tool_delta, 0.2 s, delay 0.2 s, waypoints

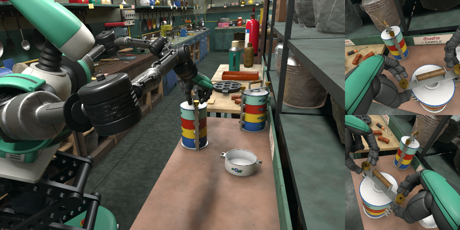R 68 294 838, -14 95 27, 90 0 45, 27, tips 15 26 124, 24 67 125, 6 68 125, -10 41 64, -22 39 57. L 55 296 967, 7 95 -30, -97 0 -24, 26, tips 15 -27 124, 24 -68 125, 6 -67 125, -10 -40 65, -22 -40 56. Base. Camera 507, -2 38 92, 100 6 0

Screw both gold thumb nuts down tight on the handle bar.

R499502500519501440499t500500500i500500500m500499500r500500502l500500502 L501499500530500408501t500500500i500499501m500500500r500500502l500500503 B500500500
